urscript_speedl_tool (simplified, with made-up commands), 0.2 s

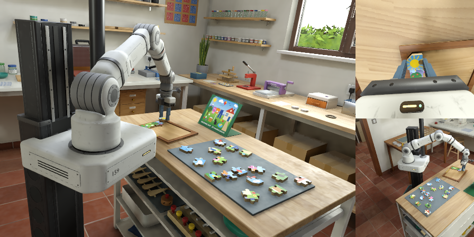R -38 463 1416, 0 100 0, 71 0 -70, 42. Base. Camera 507, 2 31 95, 100 -8 0

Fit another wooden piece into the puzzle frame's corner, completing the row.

speedl(in_tool([0.004, -0.001, 0.002, 0.01, 0.00, -0.02]), a=5)
rq_move(179)
set_base([0.000, 0.000, 0.00])
